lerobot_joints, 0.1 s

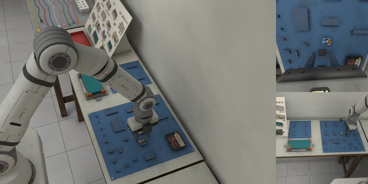R joints -2 32 111 0 37 -96, 555 21 31, -1 0 -100, 99 14 -1, 43. Torso joints 440. Camera 291 -598 965, 26 66 -71, 94 -35 2
{"j1.pos": -2.3, "j2.pos": 31.9, "j3.pos": 111.0, "j4.pos": 0.3, "j5.pos": 37.4, "j6.pos": -95.8, "grip.pos": 39, "t1.pos": 439.8}

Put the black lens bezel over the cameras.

{"j1.pos": -2.3, "j2.pos": 33.2, "j3.pos": 111.3, "j4.pos": 0.3, "j5.pos": 35.9, "j6.pos": -95.8, "grip.pos": 39, "t1.pos": 439.8}
